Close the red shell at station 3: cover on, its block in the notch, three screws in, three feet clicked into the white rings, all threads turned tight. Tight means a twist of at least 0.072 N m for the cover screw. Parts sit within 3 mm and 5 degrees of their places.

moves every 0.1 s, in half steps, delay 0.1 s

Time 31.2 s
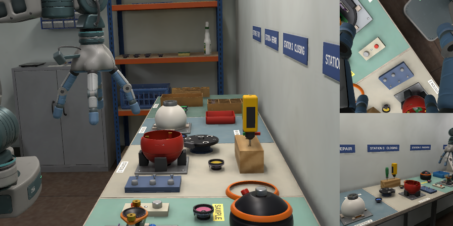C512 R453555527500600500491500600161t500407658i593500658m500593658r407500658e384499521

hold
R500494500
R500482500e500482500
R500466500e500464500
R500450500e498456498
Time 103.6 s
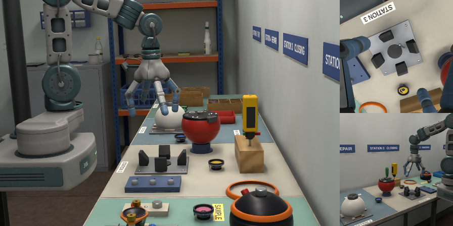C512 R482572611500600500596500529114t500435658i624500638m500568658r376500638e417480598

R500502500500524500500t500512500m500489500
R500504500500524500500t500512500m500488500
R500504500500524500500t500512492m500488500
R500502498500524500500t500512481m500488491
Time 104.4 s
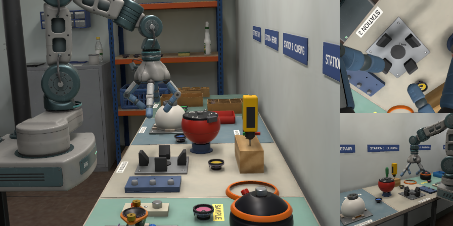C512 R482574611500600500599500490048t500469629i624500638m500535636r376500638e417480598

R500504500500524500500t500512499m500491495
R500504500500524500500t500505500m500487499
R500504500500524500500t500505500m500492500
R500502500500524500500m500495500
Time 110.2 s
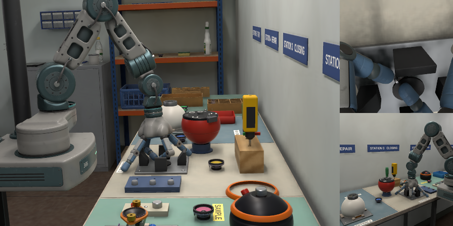C512 R484619613506599491559489420017t500482627i624500638m500518628r374500636e446491610

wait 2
Rr501500500
hold
R500502500r502500502
R500504500r501500501
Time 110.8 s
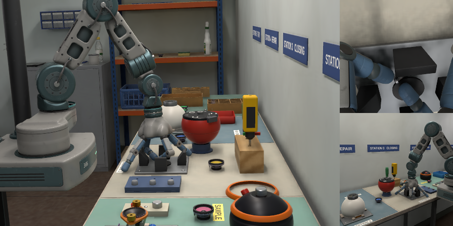C512 R484619613507599491559489420017t500482627i624500638m500518627r375500637e445491610

R500504500
Rm500501501
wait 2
R500504500496500497500
R500504500493500493500
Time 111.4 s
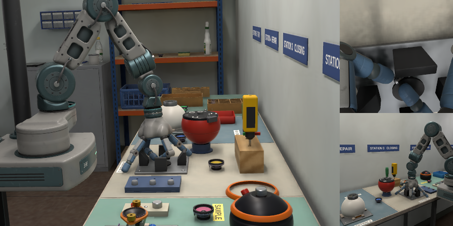C512 R484619613507599491559489420017t500482627i624500638m500518626r376500638e446492610

R500502500493500495500m500501502r499500500
Rt500500501
Ri501500499m500501502r501500501
Rt500499502r501500501
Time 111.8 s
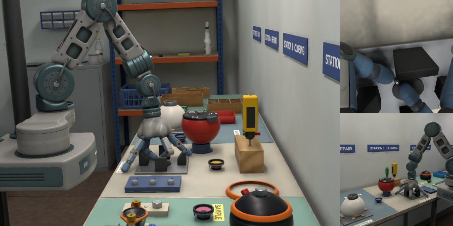C512 R484619613510599487559484421016t500483627i625500638m500518627r375500637e444492612

Rt500504501i499500500m500496501
Ri499500501m500495500
Rt500505500m500495500
Rt500505500m500495500
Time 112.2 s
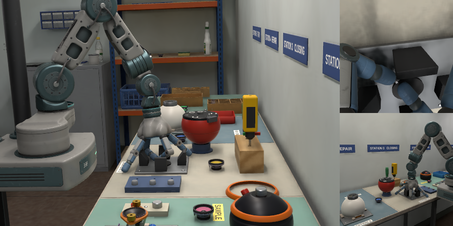C512 R484619613510599487559483421010t500486627i624500638m500515627r375500638e444492612

Rt500505500m500495500
Rt500505500
Rt500499500m500498501
R500504500t500500499i499500501m500499500r502500502
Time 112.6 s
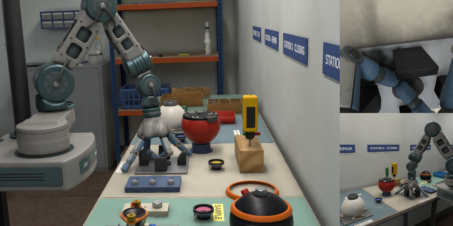C512 R484619613510599487559483421001t500491628i624500638m500511627r375500638e444492612

Rt500501498i496500504m500498498r505500505
Ri493500506r506500506
Rt500502499i493500506r507500506
Ri493500506r508500506
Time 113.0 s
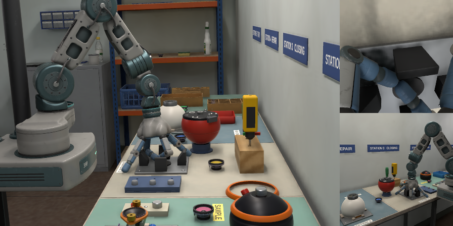C512 R484619613510599487559483421001t500491627i623500639m500511626r377500639e444492612

Rr507500506
hold
R500500500
R500496500
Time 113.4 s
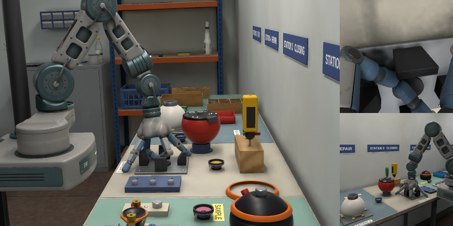C512 R484619613510599487559483421001t500491627i622500640m500511626r377500639e444492612

R500490500
R502486500i493500505r507500505
R500482500i493500505r507500505
R500478500i493500505r507500505
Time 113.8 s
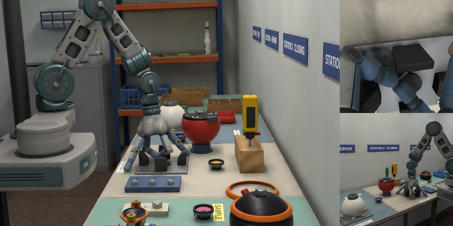C512 R484616613510599487559483421001t500491627i614500646m500511626r385500646e442490611

R500476500i493500505r507500505
R500478500i493500505r507500505
R500482500
R500484500
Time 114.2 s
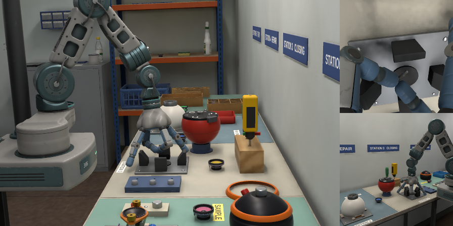C512 R484612613510599487559483421001t500491627i607500651m500511626r392500651e439488610

R500488500
R500490498i501500499m500498498
hold
hold
